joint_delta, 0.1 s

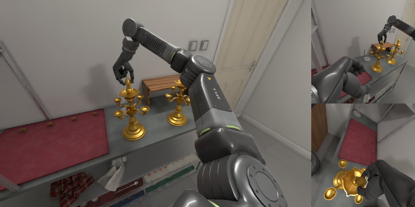R joints 115 49 -90 62 107 -94 -29, 525 -361 354, -18 -19 -96, 67 69 -26, 14, tips 14 26 124, 16 67 125, 6 43 72, -10 40 63, -21 39 57. L joints 82 56 -55 101 122 -62 17, 438 124 365, -30 -63 -71, -78 59 -20, 40, tips 15 -20 124, 21 -74 125, 4 -74 125, -12 -75 122, -27 -77 109. Torso joints 325. Base. Head -47 33. Camera 64 -65 585, 56 -61 -56, -73 -68 2

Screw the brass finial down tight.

R535527452578430546804486t502512497i502487496m500500497r500500497l501501497 L499500500500500501499501t500500500i500500500m500500500r500500500l500499500 T501 B500500500
